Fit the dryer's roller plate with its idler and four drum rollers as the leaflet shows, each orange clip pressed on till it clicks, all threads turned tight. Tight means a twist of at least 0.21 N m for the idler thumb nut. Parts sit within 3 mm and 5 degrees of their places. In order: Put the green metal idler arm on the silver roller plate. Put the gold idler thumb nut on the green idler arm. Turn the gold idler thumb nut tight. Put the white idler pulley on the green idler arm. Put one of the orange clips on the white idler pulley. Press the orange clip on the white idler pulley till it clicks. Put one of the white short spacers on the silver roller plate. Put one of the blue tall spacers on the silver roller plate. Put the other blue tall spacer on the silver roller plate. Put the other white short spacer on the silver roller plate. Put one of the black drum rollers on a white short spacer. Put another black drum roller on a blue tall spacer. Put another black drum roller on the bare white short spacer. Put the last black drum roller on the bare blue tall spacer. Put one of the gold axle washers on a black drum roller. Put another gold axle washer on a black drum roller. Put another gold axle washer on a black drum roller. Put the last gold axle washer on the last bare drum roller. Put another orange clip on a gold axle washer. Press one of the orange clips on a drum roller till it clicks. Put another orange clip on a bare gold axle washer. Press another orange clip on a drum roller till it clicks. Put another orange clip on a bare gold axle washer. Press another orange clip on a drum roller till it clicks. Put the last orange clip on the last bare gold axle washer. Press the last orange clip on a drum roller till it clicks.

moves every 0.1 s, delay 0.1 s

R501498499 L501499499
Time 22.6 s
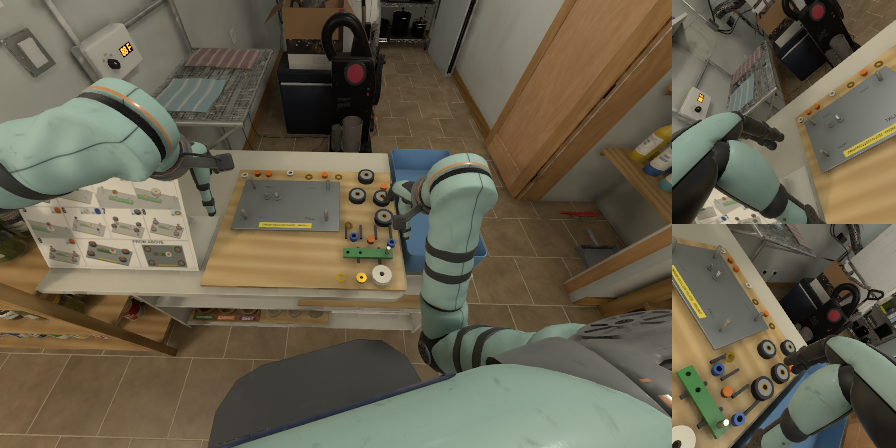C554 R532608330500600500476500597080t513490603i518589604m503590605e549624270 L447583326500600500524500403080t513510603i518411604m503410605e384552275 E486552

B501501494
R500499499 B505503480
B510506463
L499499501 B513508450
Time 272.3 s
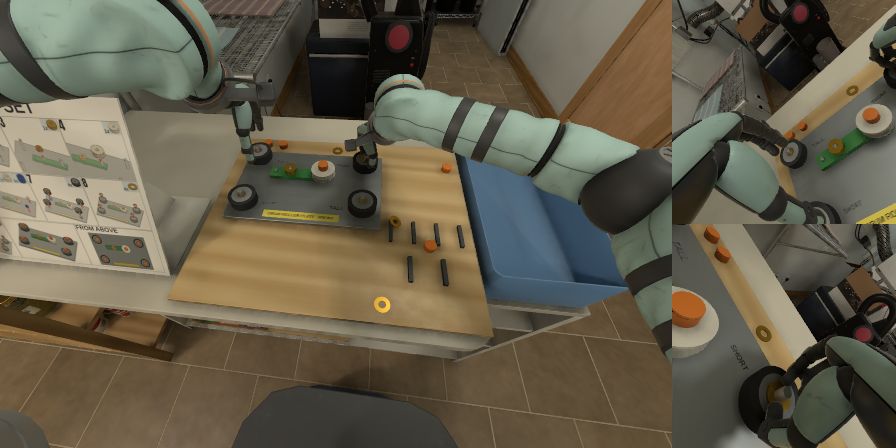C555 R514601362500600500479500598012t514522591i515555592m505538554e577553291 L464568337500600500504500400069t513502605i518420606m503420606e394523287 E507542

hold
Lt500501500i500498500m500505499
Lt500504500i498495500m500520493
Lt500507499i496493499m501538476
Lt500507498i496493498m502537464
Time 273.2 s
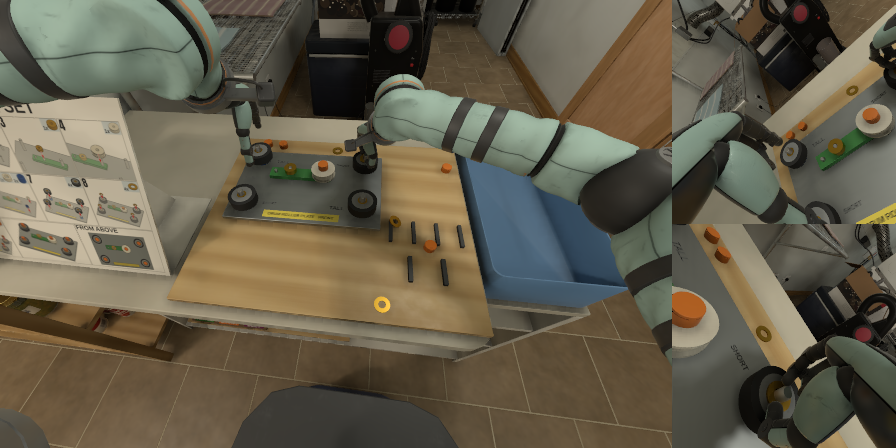C555 R514601362500600500479500598012t514522591i515555592m505538554e577553291 L464568338500600500504500400059t513510603i513414605m505463565e394523287 E507542

Lm500500498
Rt501503499i500497499 Lt500492501i500503500
Rt500501500i500499500 Lt500489499i499508496
Rt500499500i500501500 Lt500486493i500511491
Ri500502500 Lt500487487i500509489
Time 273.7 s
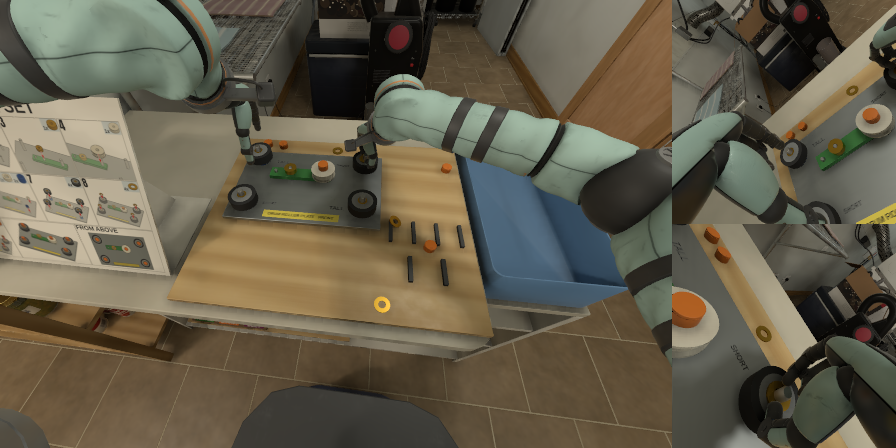C555 R514601362500600500479500598012t514522591i515555592m505538554e577553291 L464568338500600500504500400047t513502604i512422605m505463563e394523287 E507542

Rt500497500i500503500 Lt500490488i500508488
Rt500497500i500503500 Lt500491493i500507494
Rt499493501i499507500m500500501 Lt499499501i500502500m500500499
Rt499494500i499508500m500499504 Lt500500499i500499499m500500499
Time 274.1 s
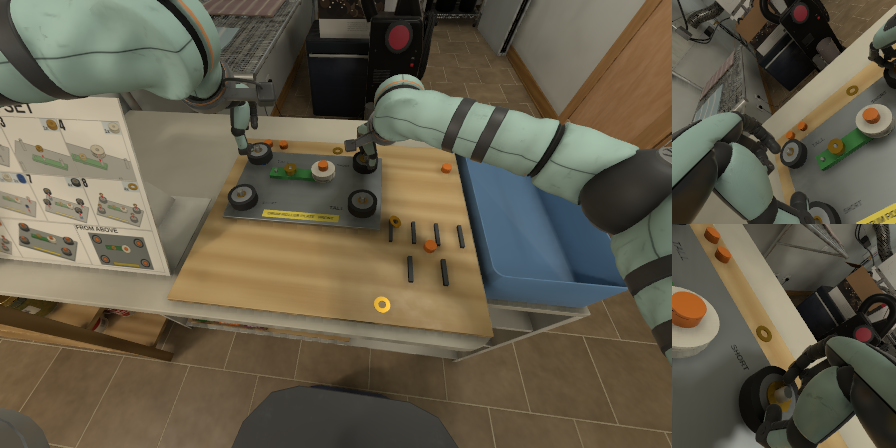C555 R514601362500600500479500598016t514519591i515558591m505538554e577553291 L464568337500600500504500400028t513489592i513433592m505463563e394523287 E507542

Ri498508500m500500505 Lt500497499i500502499m501500500
Rt500497499i499504500m500500505 Lt500497498i500502498m500500501
Rt500499499m500500504 Li500503499
Rt500501500i500499500m500499503
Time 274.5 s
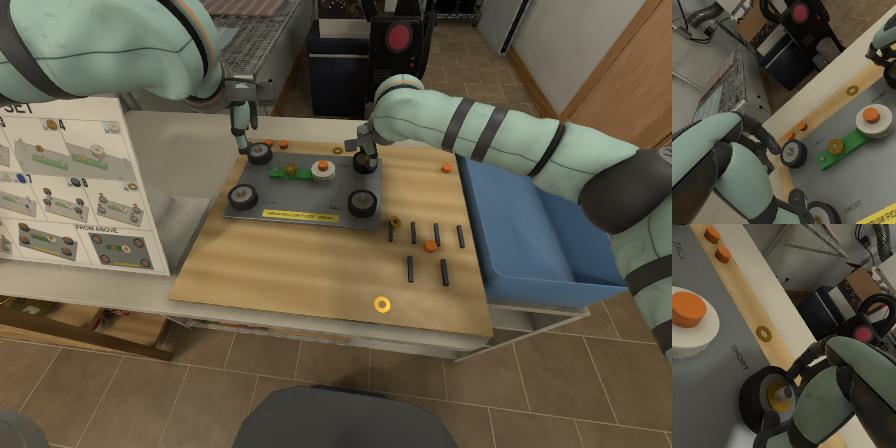C555 R514601362500600500479500598025t513514590i513565591m505537560e577553291 L464568337500600500504500400026t513487591i513434592m505463563e394523287 E507542

Rt500505499i500496499m500499500 Lt501497499i501504499m500500498
Ri500495499m500500497 Lt500500499i500501500m500500499
Rm500500497 Lt500498499i500503499m500500499
Rt500502500i500498500m500500497 Lt501500500i500499500m500500501
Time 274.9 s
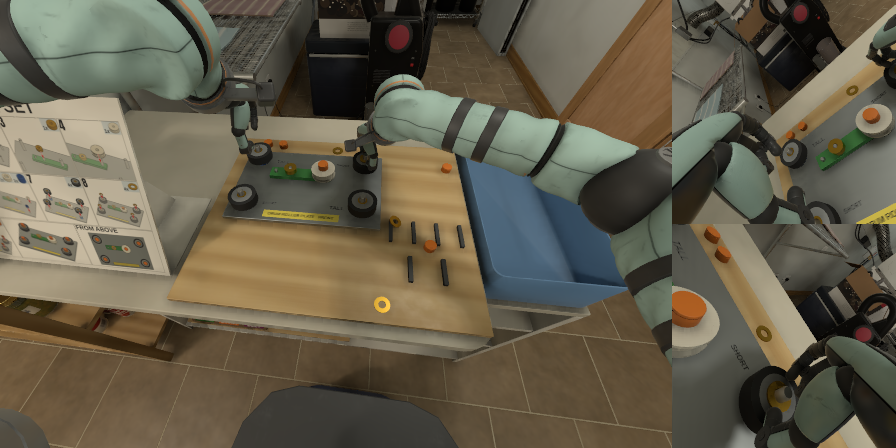C555 R514601362500600500479500598019t513518590i514562590m505537560e577553290 L464568337500600500504500400023t513486590i513436591m505463562e394523287 E507542

R502495498t500498501i500502501m500500503 L503499498500500501500t501500500
R506488496t500497501m500500504 L514501496500500504500
R511481492 L526503494500500506500
R521475486 L538508492500500507500
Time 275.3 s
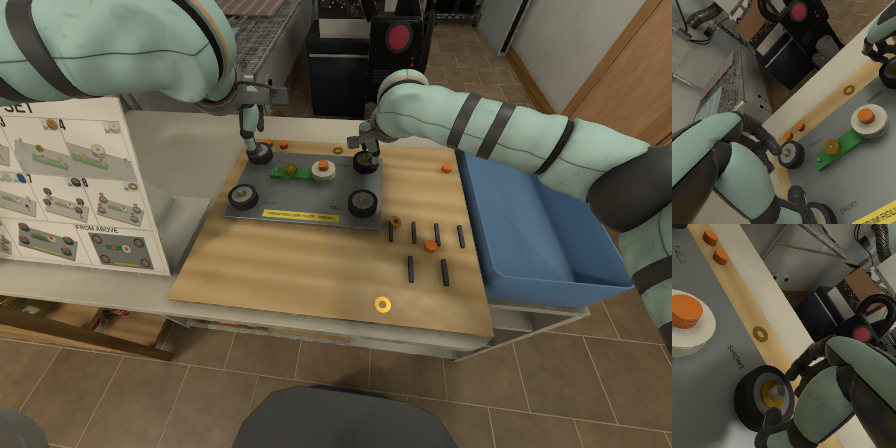C555 R516598361500600500479500598020t513517590i514563591m505536562e578552290 L468569337496600500504500400023t514485590i514436591m505463562e397523289 E507542

R531471480 L544514490500500508500
R537471476 L546517489500500508500
R540472474 L545519489500500508500
R541473473 L544520490500500508500
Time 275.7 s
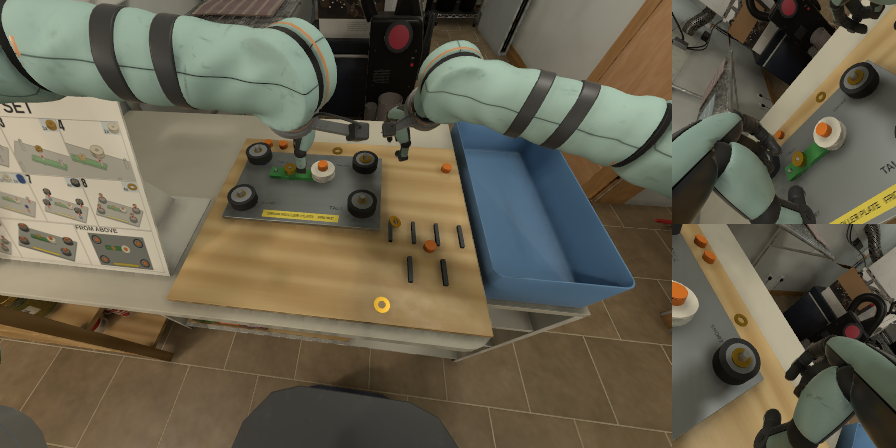C555 R529587352500600501479499598021t513516590i514563591m505537562e592546285 L486576333484599499504500400023t514485590i514435591m505463562e417520300 E507542

R541475473 L543521490500500507500
R542476473 L542522490501501507500
R542478472 L542522491501501507500
R543479471 L542522491500500507500
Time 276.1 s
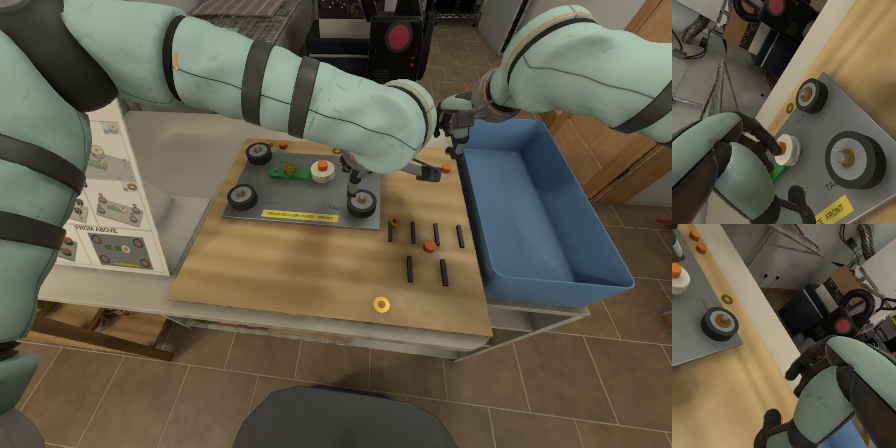C555 R547576340500600501479499598021t513516590i514563591m505537562e609539272 L505586329472596500504501400023t514485590i514435591m505463563e442521304 E507542

R544481471 L542522490500500507500
R544484471 L541522490500501507500
R542486472 L539521491500501506500
R533491478 L532516493500500506500
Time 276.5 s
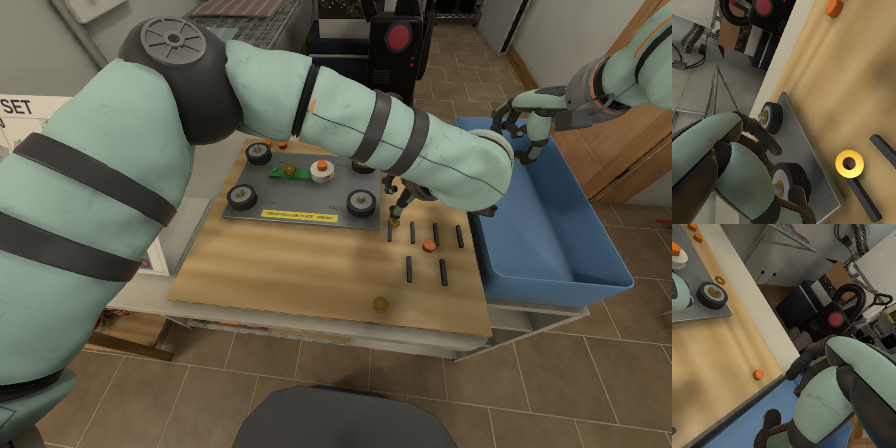C555 R566569328500600501479499598021t513516590i514563591m505537562e621534254 L523596325460592499504501400023t514485590i514435591m505463563e468528301 E507542

R522495485 L521511495501500506500
R510497492 L509505497501501503500
R502498497 L501500499
hold
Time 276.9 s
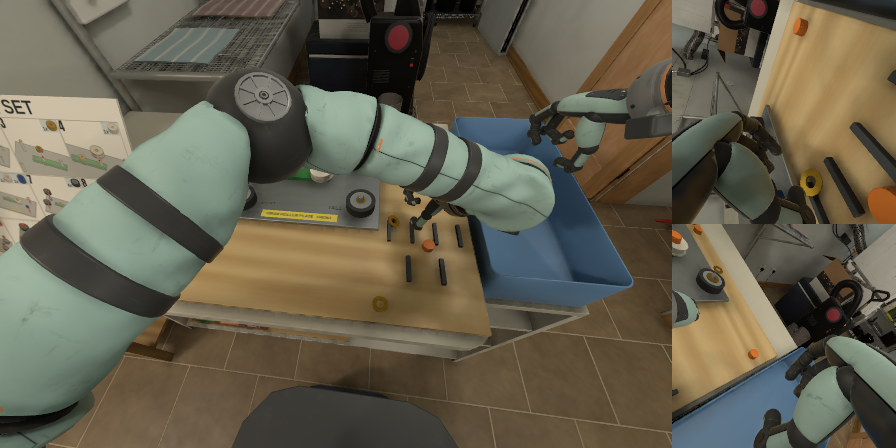C555 R575568323500600500479500598021t513516590i514563591m505537562e626532242 L531601324454589500504502400023t514485590i514435591m505463563e481535296 E507542

hold
hold
hold
hold
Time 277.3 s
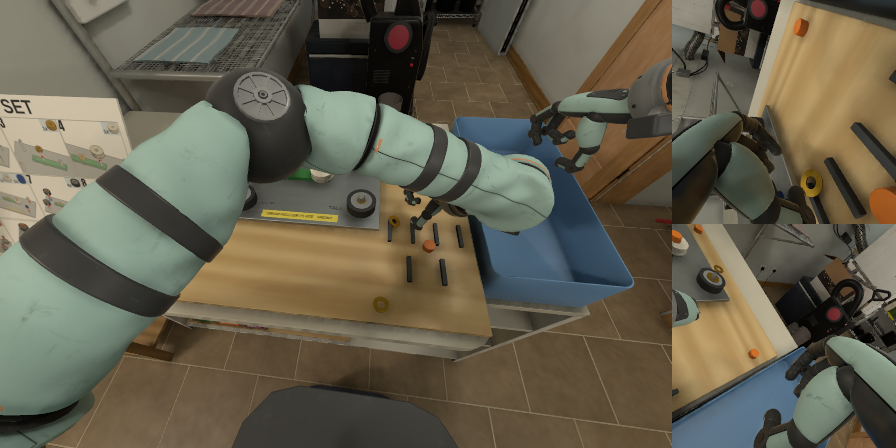C555 R575568323500600500479500598021t513516590i514563591m505537562e626532242 L531601324454589500503502400023t514485590i514435591m505463563e482534296 E507542

L498498500
hold
hold
hold
L494508499
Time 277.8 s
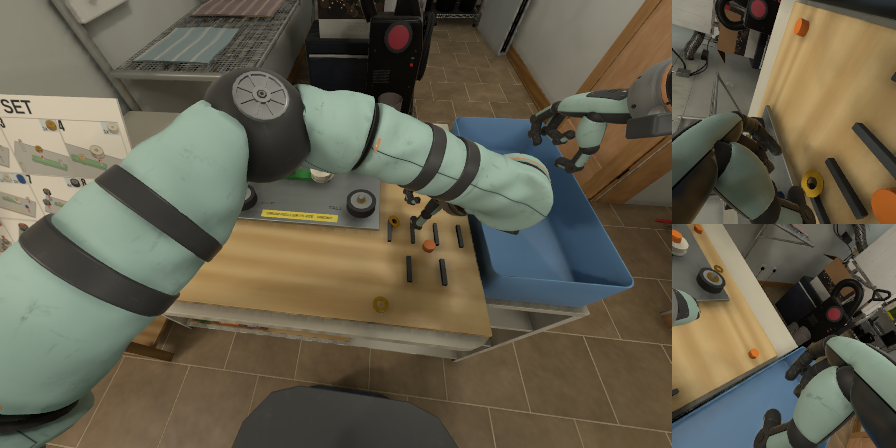C555 R575568323500600500479500598021t513516590i514563591m505537562e626532242 L531600324454589500503502400023t514485590i514435591m505463563e481534296 E507542

L488516499500500501500
L488517499e493515506
Re499498501 L490514499e495514505
L493509500
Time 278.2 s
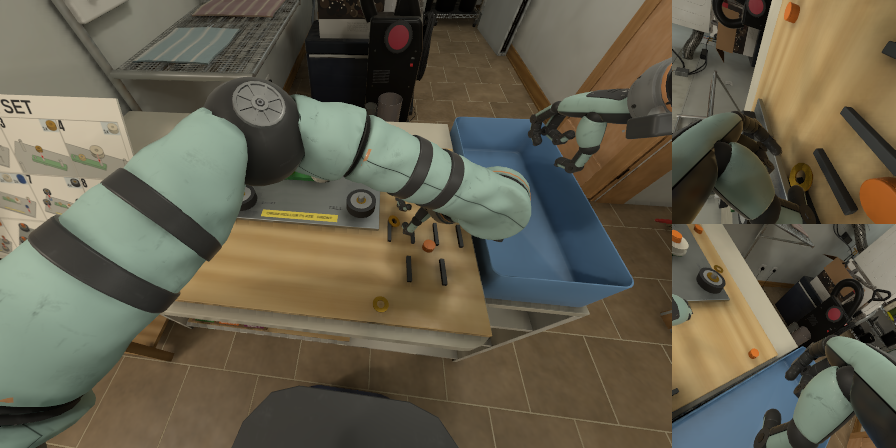C555 R575568323500600500479500598021t513516590i514563591m505537562e626531242 L528606324453588500503502400023t514485590i514435591m505463563e479538298 E507542

L495505499
L497502498
hold
hold
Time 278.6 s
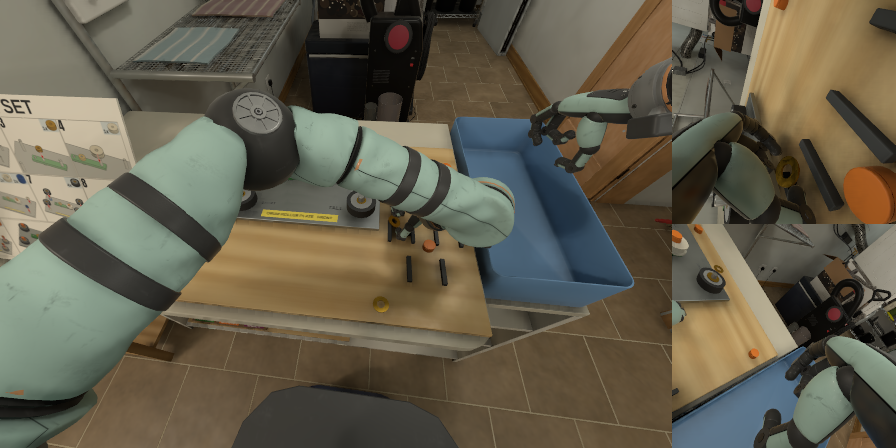C555 R575568322500600500479500598021t513516590i514563591m505537562e626531242 L526610324453588500503502400023t514485590i514435591m505463563e478540299 E507542

Lt500498500i500503500
Lt500496500i500505500
Lt500496500
Lt500497500i501505500
Lt500498500i501505500
